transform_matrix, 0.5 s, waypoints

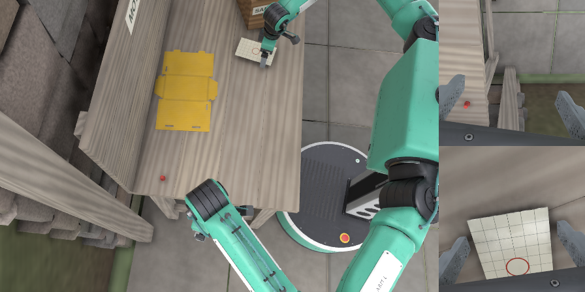R 525 -298 24, 0 0 -100, 4 100 0, 106. L 543 414 247, 0 0 -100, 0 100 0, 110. Base. Camera 491 543 1154, 8 -34 -94, -96 -29 2
right matrix: -0.999 0.043 0.005 0.525 0.043 0.999 -0.003 -0.298 -0.005 -0.002 -1.000 0.024; gripper: 0.106
left matrix: -1.000 0.000 -0.002 0.543 0.000 1.000 -0.001 0.414 0.002 -0.001 -1.000 0.247; gripper: 0.110
base: 0.000 0.000 0.000

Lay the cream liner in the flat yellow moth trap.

right matrix: -0.999 0.043 0.005 0.525 0.043 0.999 -0.001 -0.299 -0.005 -0.001 -1.000 0.025; gripper: 0.087
